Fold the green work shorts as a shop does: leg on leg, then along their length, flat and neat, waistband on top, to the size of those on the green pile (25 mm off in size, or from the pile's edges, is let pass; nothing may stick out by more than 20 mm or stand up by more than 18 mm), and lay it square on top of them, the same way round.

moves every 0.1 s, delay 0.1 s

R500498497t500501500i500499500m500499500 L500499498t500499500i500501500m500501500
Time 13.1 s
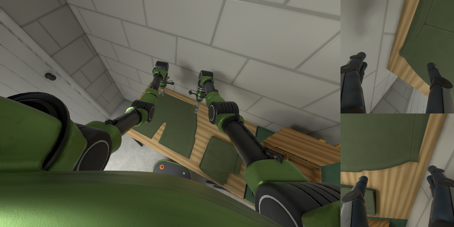C563 R554698373500600500525500597126t500425646i512574647m488574647e557613308 L490692414512588546478548415126t500575645i512426647m488426647e466630319

R499502497502501499500t500509500i500491500m500491500 L499500498500501500500t500491500i500509500m500509500
R497507498504503498500t500512500i500488500m500488500 L497501497499502501500t500488500i500512500m500512500
R495512498506505496500t500511500i500489500m500489500 L496502496499504501500t500489500i500511500m500511500
R494514499507507496500t500510499i500490499m500490499 L495502496499505502500t500489500i500511500m500511500
R493516498508508496500t500511500i500489500m500489500 L494503495499506502500t500489500i500511500m500511500
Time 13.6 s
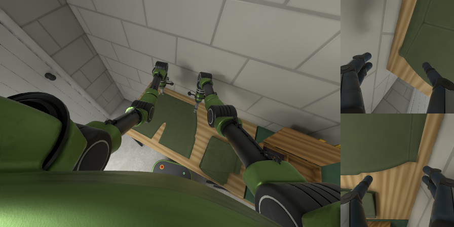C563 R552701373503600504529495596107t500437646i512561647m488561647e556617305 L489693414513588545475547415108t500563646i512438647m488438647e465630319

R493517497509509496500t500511500i500489500m500489500 L493503495498507502500t500489500i500511500m500511500
R492517496509510495500t500512500i500488500m500488500 L493504494498507502500t500489500i500511500m500511500
R491516495510510495500t500511500i500489500m500489500 L492504494498507503500t500489500i500511500m500511500
R489515494511511496500t500511500i500489500m500489500 L491505493498508503500t500489500i500511500m500511500
R488515493511512496500t500511500i500488500m500488500 L491506493497508503500t500489500i500511500m500511500
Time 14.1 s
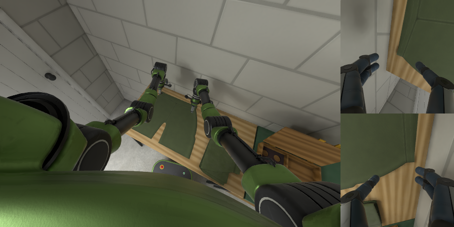C563 R549708373511598516541480589074t500454646i512545647m488545647e554627297 L486695412514590541465544417076t500547646i512454647m488454647e465630319

R487514491511513497500t500512500i500488500m500488500 L491506493497509503500t500489500i500512500m500512500
R486512489511513498500t500512500i500489500m500489500 L491506494497509503500t500488500i500512500m500512500
R485511487511514499500t500510498i500493499m500493499 L490506494498510504500t500495499i500504499m500504499
R483509486511514499500t500503500i500497500m500497500 L490506493498510504500t500483495i500513497m500513497
R481507484511514500500t500509498i500493499m500493499 L490506492497510504500t500495499i500503499m500503499
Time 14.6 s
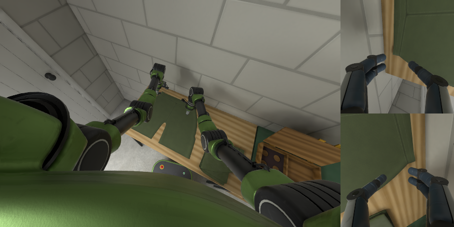C563 R543714370520594529556465575044t500470645i512531646m488531646e551638283 L482698410515592536451538421048t500533645i512468646m488468646e464630319

R479504482510514501500t500517495i500486497m500486497 L490506492497510504500t500486497i500511498m500511498
R476503480510515502500t500505499i500496499m500496499 L489507492497510504500t500505502i500498501m500498501
R474502479509515503500t500494502i500503501m500503501 L489507492497511504500
R472501478508514504500 L489507492497511504500
R470500477507514505500 L489507493497511504500i500497501m500497501
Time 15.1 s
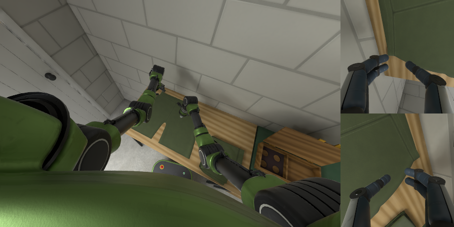C563 R533716363526589537572457555034t500475644i512526646m488526646e549646269 L477702407515595529438531428038t500528645i512473646m488473646e463631319

R467499476506513506500 L489507493497511504500
R465499475505513507500t500499500 L489507493497511504500
R462499474504512507500 L489507492497511504500
R460499473503512508500 L489508492497511504500
R457499472502511508500 L488508492497511504500
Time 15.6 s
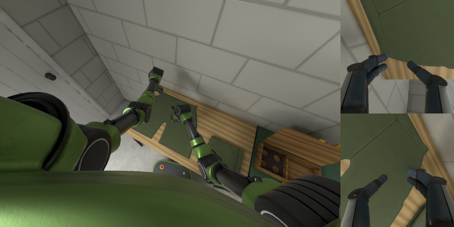C563 R518716353525589539584460536041t500470646i512528647m488528647e548650257 L473706404514597522425524439042t500530645i512471647m488471647e462631319

R455499471501510509500 L488507492497511504500
R453499471499509509500 L489507492497511504500
R452501469498508509500 L489507492497511504500
R450501468497508509500 L490507493497511504500
R449501466496507509500 L490507493497511504500
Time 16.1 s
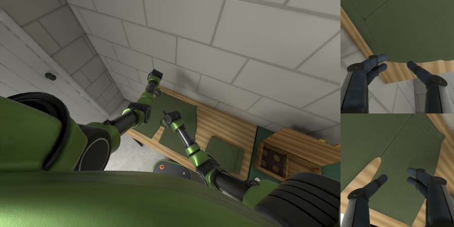C563 R498716340520591535593471523041t500470646i512528647m488528647e546652250 L467709401511598515414517451042t500530645i512471647m488471647e461632318

R448501464495506508500 L490507492497511504500
R448502462494505508500 L490507492497511503500
R449502461493505507500 L490506492497510503500
R449502459493504507500 L490506493497509503500
R451502458492504507500 L491506493498509504500
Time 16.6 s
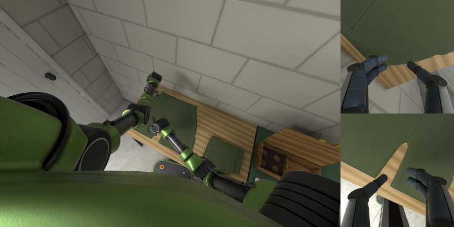C563 R475717325512596526597483516041t500470646i512528647m488528647e542652248 L463713399508599508407511465042t500530645i512471647m488471647e461633317

R453502457492503506500 L491506494498509504500
R456501457492503506500 L492505494498509503500
R458501456492502505500 L493505494498508503500
R460501457492502505500 L493505494498508503500
R463500457492502504500 L493505494498508503500
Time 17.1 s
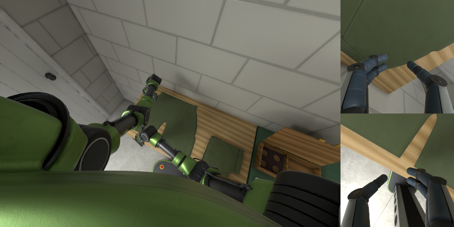C563 R455718306505599514599493513041t500470646i512528647m488528647e537651247 L459716396504600504403505477042t500530645i512471647m488471647e460634316

R467500458492502503500 L493504494498507502500
R470500460493501503500 L494504494498506502500
R474500463493501502500 L495503495499505502500
R477500466494501502500 L496502496499505502500
R484499474495501502500 L497501497499504502500
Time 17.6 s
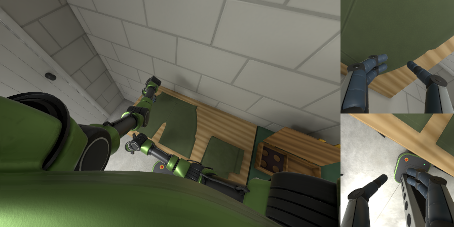C563 R441719289501600503599498511041t500470646i512528647m488528647e532650246 L456718395501600501401501487042t500530645i512471647m488471647e460635315

R491499485
hold
hold
hold
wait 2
R501499498 L501498497
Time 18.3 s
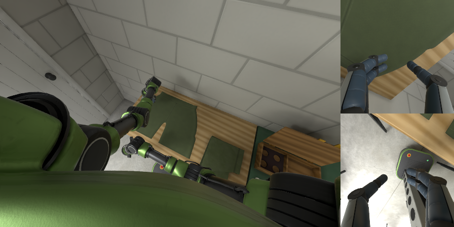C563 R437719284500600500600500510041t500470646i512528647m488528647e530649245 L455718394500600500400500490042t500530645i512471647m488471647e460635315

hold
hold
hold
hold
B500502498
B500509492
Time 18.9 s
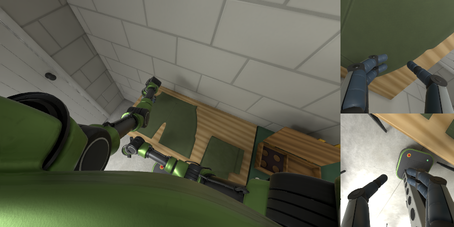C563 R437718284500600500600500510041t500470646i512528647m488528647e530649245 L455718394500600500401500490042t500530645i512471647m488471647e460636314

B500517484
B500526476
B500534469
B500542462
B500548456
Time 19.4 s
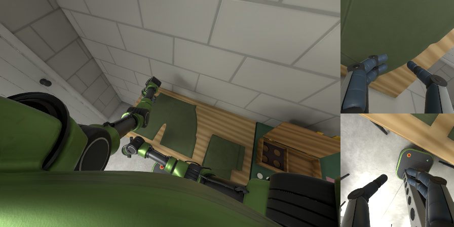C562 R436718284500600500599500510041t500470646i512528647m488528647e529649246 L454718394499600500401499490042t500530645i512471647m488471647e458636315

B500552452
B501556449
B501559446
B501560444
B501560444
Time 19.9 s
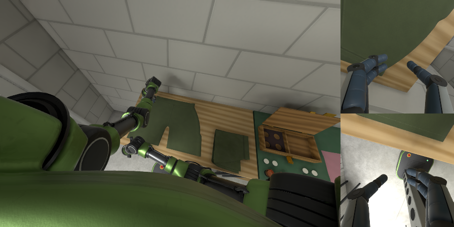C562 R437718284500600500600500510041t500470646i512528647m488528647e530649246 L455718394500600500401500490042t500530645i512471647m488471647e459635315

B502559445
B501557447
R502499499 B501553451
B500548456
B500542461
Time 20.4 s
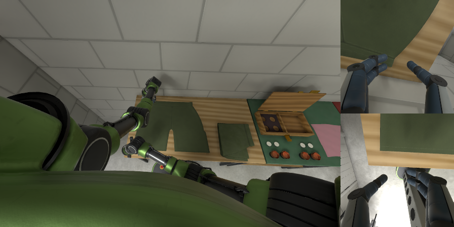C563 R438719284500600500600500510041t500470646i512528647m488528647e531649245 L456718394500600500401500490042t500530645i512471647m488471647e461635314

B500535467
B500528474
B500520482
B500511490
hold
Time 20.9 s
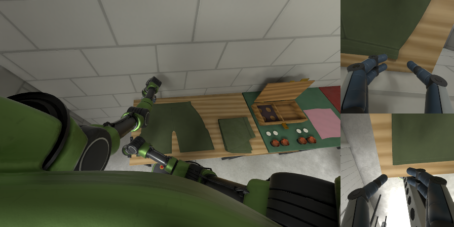C563 R438718284500600500600500510041t500470646i512528647m488528647e532650245 L456718394500600500401500490042t500530645i512471647m488471647e461636314

hold
hold
hold
hold
hold
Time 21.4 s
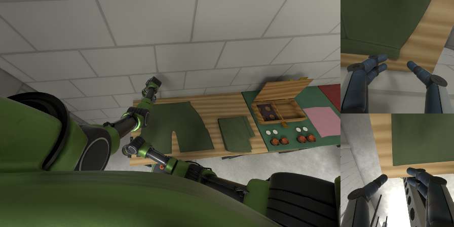C562 R437718284500600500600500510041t500470646i512528647m488528647e530649245 L455718394500600500401500490042t500530645i512471647m488471647e459636314

hold
hold
hold
hold
hold
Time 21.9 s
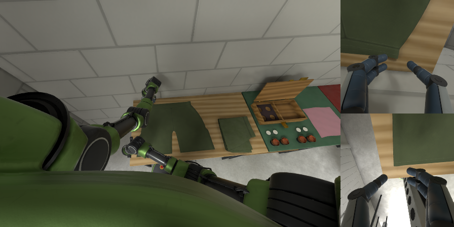C563 R437718284500600500600500510041t500470646i512528647m488528647e530649245 L455718394500600500401500490042t500530645i512471647m488471647e460636314

hold
hold
R500503499e500504500 L500503499e500503502
R501511499e500511500 L501510499e500510502
R501520499e500519500 L501519498e500518502
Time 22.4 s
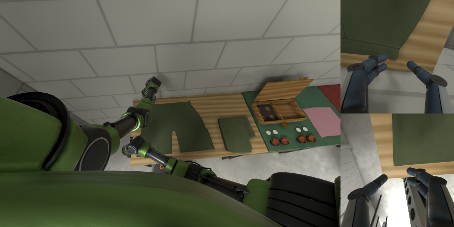C563 R437718284500600500600500510041t500470646i512528647m488528647e530649245 L455718394500600500401500490042t500530645i512471647m488471647e460636314

R501528499e499524501 L501527499e501521503
R501530499e499526501 L501530499e501523504
R501529499e499526501 L501528499e500524503
R500527499e500526501 L501526499e500524502
R500525499e500526500 L500524498e500525501
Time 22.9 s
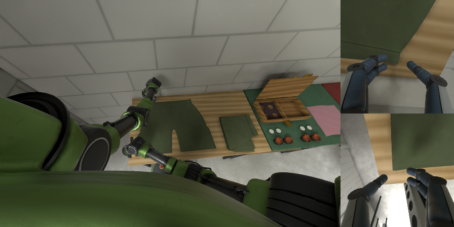C563 R437720284500600500600500510041t500470646i512528647m488528647e530649245 L455720394500600500401500490042t500530645i512471647m488471647e460635315

R500522499e500526500 L500522498e500526500
R501517499e501525500 L500517499e500526498
L501509499
hold
hold
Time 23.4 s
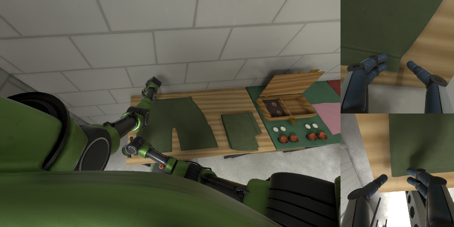C563 R437719284500600500600500510041t500470646i512528647m488528647e530650245 L455719394500600500401500490042t500530645i512471647m488471647e460636314

hold
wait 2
R502501500 L502500500
R503501501 L505500501
R505502502 L508501502
R506502503 L510502503500501500500
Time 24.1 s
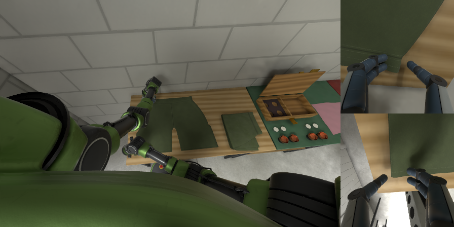C563 R438719284500600500600500510041t500470646i512528647m488528647e530649245 L456719394500600500401500490042t500530645i512471647m488471647e460635315

R507503503500501500500 L511502504
R507503504 L511503504
R507504504 L511502505
R507503503 L510503504
R506503503 L509501503
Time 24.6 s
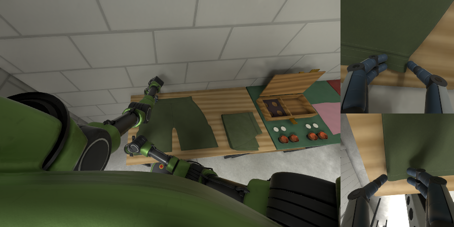C563 R440720286500600500600500509041t500470646i512528647m488528647e532650245 L460720396500600500400500491042t500530645i512471647m488471647e462631319

R505502502501501500500 L507501501500501500500
L505500501
R502500500
R501499499500500500500
hold
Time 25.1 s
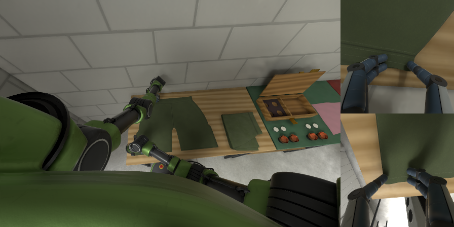C563 R442721287500600500600500508041t500470646i512528647m488528647e533650245 L463721398500600500400500492042t500530645i512471647m488471647e464628323

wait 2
R500501499 L501499498
R500502499 L501500498
R500503499
R501503499 L500500499
R501504499 L500500499
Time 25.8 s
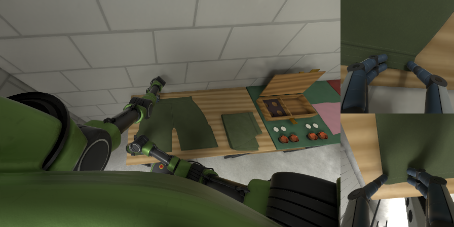C563 R442722287500600500600500508041t500470646i512528647m488528647e532650245 L463721398500600500400500492042t500530645i512471647m488471647e464627323

R501504499
R501504499 L501500498
Ri500501500m500501500 L501500498
L501501499
L500501499
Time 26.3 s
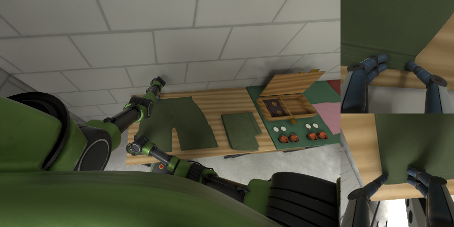C563 R442723287500600500600500508041t500470646i512528647m488529646e532650246 L463722398500600500400500492042t500530645i512471647m488471647e464627324

hold
R501502499i500501500
L500500498
hold
hold
Rt500499500m500501501
hold
Ri500501501
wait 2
R501503499 L500501499t500501501
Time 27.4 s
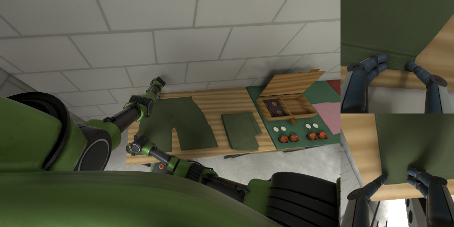C562 R442723288500600500600500508042t500469646i512529647m488529647e532650246 L463722398500600500400500492042t500530645i512471647m488471647e464626325

hold
hold
L500501498
hold
hold
hold
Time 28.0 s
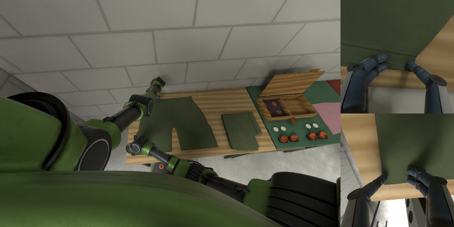C562 R441723288500600500600500508042t500469646i512529647m488529647e532650246 L463723398500600500400500492042t500530646i512471646m488471646e464625326

hold
Lt500500499
Ri500501500
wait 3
R502503499t500505500i500496500m500495500 L501501498t500496500i500505500m500505500
R504503499i500495500 L502501499
R505503499t500505500 L503501499
R505503499t500505500i500495500m500495500 L503501499t500496500i500504500m500505500
R504503499t500505500i500495500m500495500 L503501498t500496500i500504500m500504500
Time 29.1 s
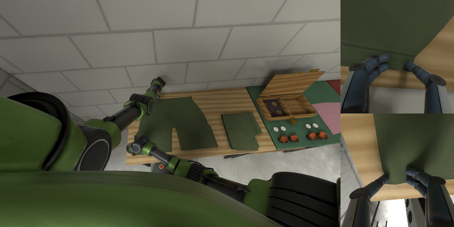C562 R442723288500600500600500508034t500474646i512525646m488525646e532650246 L463723399500600500400500492035t500527645i512475646m488475646e465624326

R504503499t500505500 L503501498i500504500m500504500
R505503499t500505500i500496500m500496500 L504501498t500496500i500504500m500504500
R505503499t500505500i500496500m500496500 L504501498t500496500i500504500m500504500
R505503499t500505500i500496501m500496501 L504501498i500504501m500504501
R505503499t500505500i500496501m500496501 L503500498t500496500i500503501m500503501
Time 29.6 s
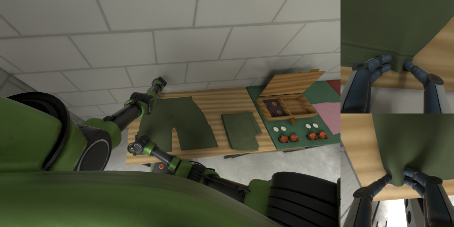C562 R444723288500600500600500508022t500481646i512520646m488520646e534651245 L465723399500600500400500492025t500523645i512480646m488480646e466623327

R505503499t500505500i500496501m500496501 L503501498t500496500i500503501m500504501
R505503499t500505500i500495500m500495500 L503501499t500495500i500504500m500504500
R505504499t500506500i500495500m500495500 L504501499t500495500i500504500m500505500
R505504499t500506500i500495500m500495500 L504501499t500495500i500504500m500504500
R505503499t500506500i500495500m500496500 L503501498t500495500i500504501m500504501
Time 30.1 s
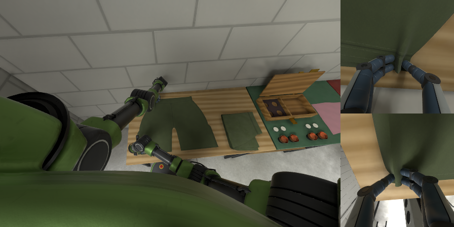C562 R445723288500600500600500508011t500486646i512515647m488515646e535651245 L466723399500600500400500492016t500519645i512486646m488486646e467620330

Rt500506499i500495500m500495500 Lt500495500i500503501m500504501
Rt500502499i500495500m500495500 L501500498t500495500i500504501m500504501
Ri500494500m500495500 Lt500494500i500505500m500505500
Rm500495500 Lt500494500i500505500m500506500
Ri500499500m500494500 Lt500496500i500506500m500506500
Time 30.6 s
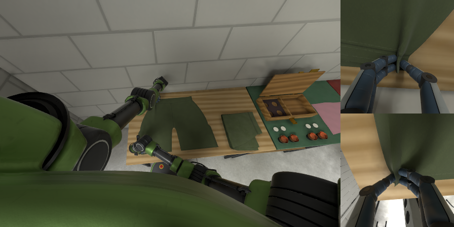C562 R446723288500600500600500508004t500489646i512510647m488510647e535651245 L467722399500600500400500492006t500514646i512491647m488490647e468618331

Ri500500499 Lt500499499i500506499m500502499
Rt500501499m500493499 Li500507499
R501503499t500513494i500489495m500490495 Lt500490496i500507497m500508497
Rt500524487i500479491m500482490 Lt500477489i500516492m500517492
Rt500532479i500473486m500475485 Lt500467481i500523487m500526487
Rt500530480 Lt500465478i500526485m500528485
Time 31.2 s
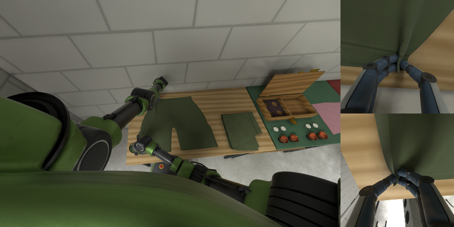C562 R446723288500600500600500508000t500491645i512508646m488507646e535651244 L467722399500600500400500492003t500513646i512494647m488493647e468619331

Lm500527485
Rt500529481 L499500498
hold
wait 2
R503499499501500502500 L501499498
R507496499501500504500 L502497497501500501500
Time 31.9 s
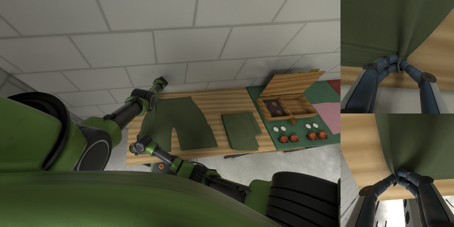C562 R446723288500600500600500508000t500492644i512508646m488506646e536651244 L467722399500600500400500492002t500512646i512494647m488493647e468619330

R510493499501500506500 L503494497
R513489499502500507500 L504492497502500501500
R514486499502501508500 L505491498502500501500
R515485499503501509500 L506490498502500502500
R516484499503501510500 L506490498502500502500
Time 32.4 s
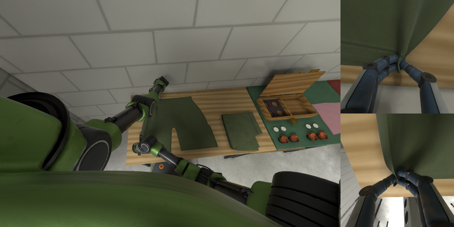C563 R450719288492600502599508508000t500492644i512507646m488506646e543653240 L469721398499600501400499492001t500512646i512494647m488494646e468626324

R517484499503500511500 L507490498502500502500
R519483500503500512500 L507489498503500502500
R519482500503501512500 L508488498
R520482500503501512500 L508489498503500502500
R520481499503501512500 L509489499503500502500
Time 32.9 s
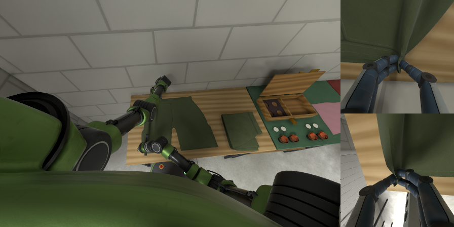C563 R457712288475597507597524508000t500492644i512507646m488506646e555655232 L471716398496600505400496491001t500512646i512494647m488494646e468630319

R520481500502501510500 L509489498503500502500
R520481500501501508500 L509489499502501503500
R519481500501500506500 L509488499502501503500
R519481500501500506500 L509489499502500503500
R519481500501500506500 L510489499503500503500
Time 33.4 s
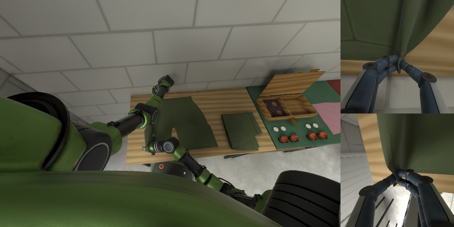C563 R465704289462592510592538507000t500492644i512507646m488506646e564654224 L475712398492599508401493492001t500512646i512494647m488494646e470632317

R519482500501501506500 L510490499
R519482500501501505500 L510490499502501503500
R518483500501501505500 L509490498502500503500
R517483500501500505500 L510490498502500503500
R516484500500500505500 L509491499503500502500
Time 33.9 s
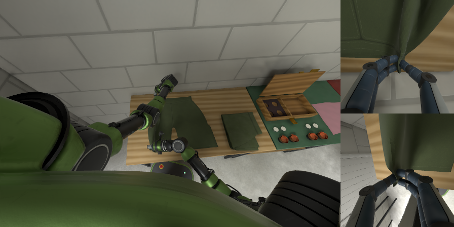C563 R473696290454588511589545507000t500492644i512506646m488506646e568653217 L479708398488599512401489492001t500512646i512494647m488494646e472632315

R516485500501500504500 L509492499502500502500
R515486500501501504500 L508493499502500502500
R513487500501501504500 L508493499502501502500
R512488500500500504500 L507493499502501502500
R511490500500500503500 L506494499
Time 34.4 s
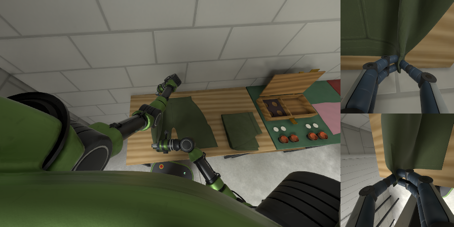C563 R480689290448585512586551507000t500492644i512506646m488506646e569652211 L483704398485598515401486491001t500512646i512494647m488494646e475632314

R509491499500500503500 L505495499501500501500
L503496499
R502497499
Rm500477487
hold
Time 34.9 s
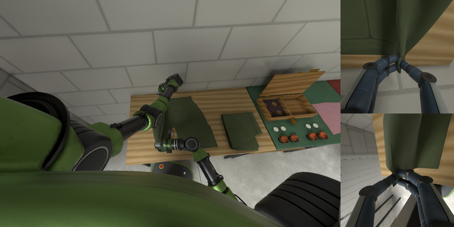C563 R483686290445583512584555507000t500492644i512506646m488506646e569651208 L485703398484597516401485492001t500512646i512494647m488494646e476632314

hold
hold
hold
R499500499 L499500500
hold
hold
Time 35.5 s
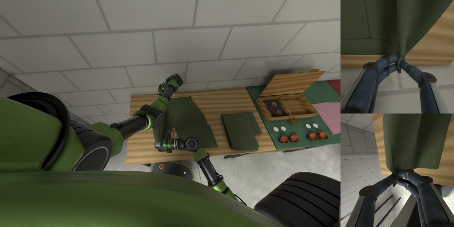C563 R483686290445583512584554507000t500492644i512506646m488506646e569651208 L485703398484597516401485492001t500512646i512494647m488494646e476632314

hold
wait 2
B502494503
B505484508
B509471514
B512461518
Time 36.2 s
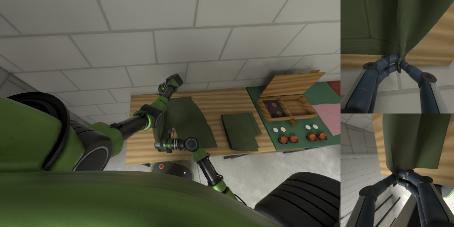C562 R484686290446583512584554507000t500492644i512506646m488506646e571651208 L486703398484597516401486492001t500512646i512494647m488494646e478632314

B516451522
B518445526
R501500499 B520440529
B520439530
B520439530
